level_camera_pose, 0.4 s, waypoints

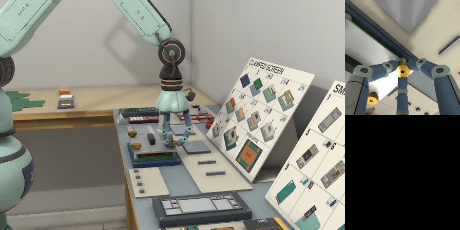R -2 352 1139, 0 100 0, 37 0 -93, 20, tips 0 -17 146, 16 9 146, -16 9 146. Base. Camera 410, 0 24 97, 100 1 0
R500588535500600500537500407020t500500500i500500500m500500500 B500500500

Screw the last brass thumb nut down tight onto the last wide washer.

R499588534500600500446500416006t500514493i483493491m514491492
